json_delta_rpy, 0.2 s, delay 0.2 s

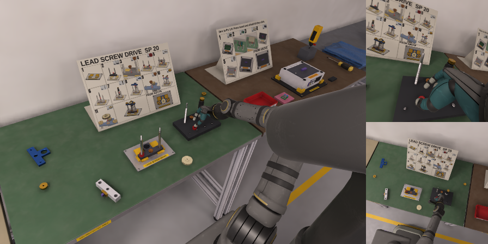R 547 -222 62, 24 41 -88, 86 -51 0, 17, tips 13 19 104, 13 60 105, 5 37 62. Base. Camera -50 362 788, 57 -49 -66, -59 -80 9

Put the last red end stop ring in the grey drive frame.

{"arm": {"position": {"x": -0.1, "y": -0.3, "z": -0.8}}}
